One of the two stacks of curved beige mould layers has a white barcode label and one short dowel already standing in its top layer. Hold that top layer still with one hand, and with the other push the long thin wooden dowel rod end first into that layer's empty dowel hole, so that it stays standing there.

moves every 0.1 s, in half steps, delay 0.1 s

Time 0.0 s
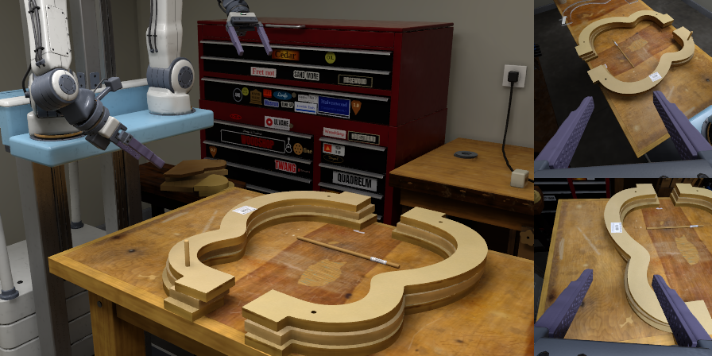C518 R437591556555567550567501425080e388488564 L491548688532565431411497455080e433479675

hold
L502502493500504500500
L507504481498512501500
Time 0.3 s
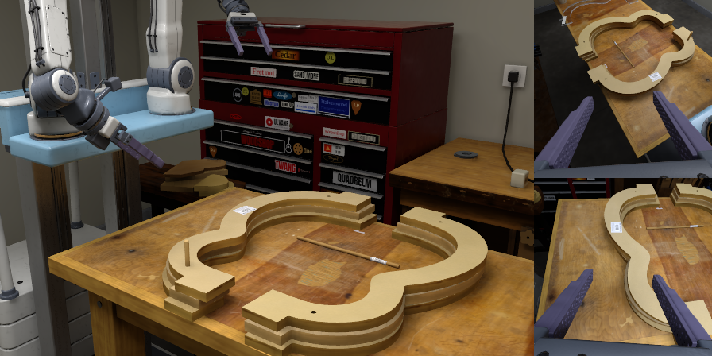C518 R437591556555567550567501425080e388488564 L491548688532565431410497456080e433479675

L516510458501526502500
L526516435502542501500
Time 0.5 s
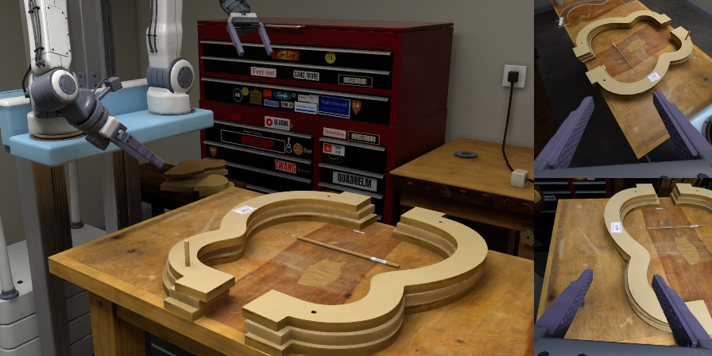C518 R437591556555567550567501425080e388488564 L492549685527565429408496461080e434479676

L535524416510556499500
L541530406515564494500
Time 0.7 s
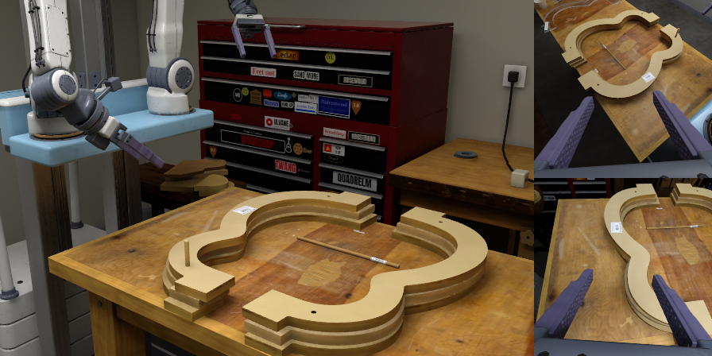C518 R437591556555567550566501425080e388488564 L495550678516567427403496475080e436479677

L543536405522568488500
L541540408526568482500
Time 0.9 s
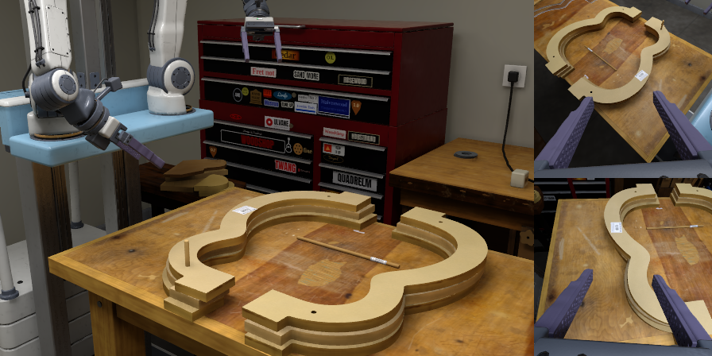C518 R437591556555567550566501425080e388488564 L498553670504571429400499494080e440480678

L544542409527568478500
L546546409529566476500
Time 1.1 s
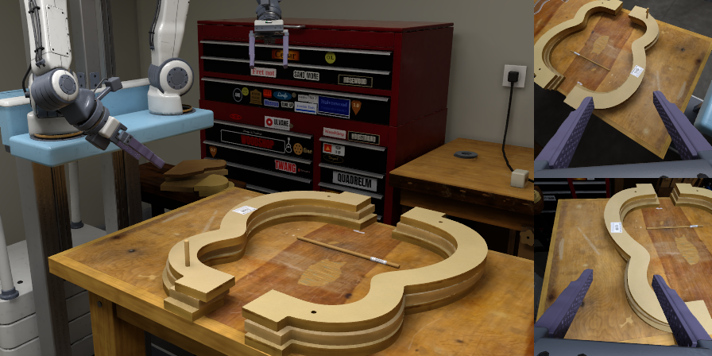C518 R437591556555567550566501425080e388488564 L502557663494576435401505514080e443480678

L549550408526566474500
L553554405525566470500
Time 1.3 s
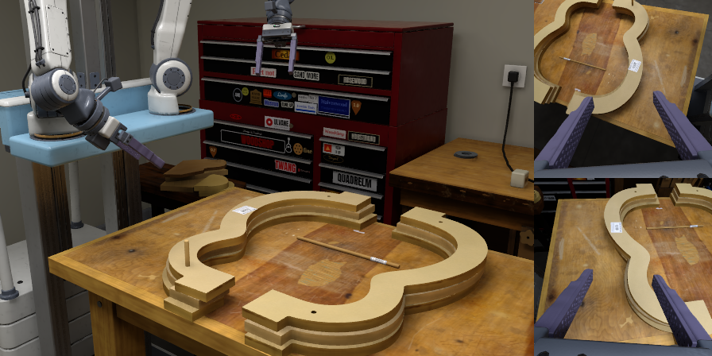C518 R437591556555567550566501425080e388488564 L506561655488582443406509534080e447481677

L556558400523566469500
L558564395522566467500
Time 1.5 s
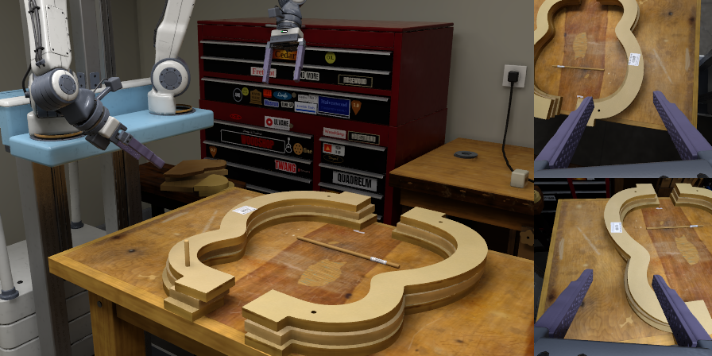C518 R437591556555567550566501425080e388488564 L510566647485586452416514552080e452482674

L564570391522566465500
L567574388519566464500
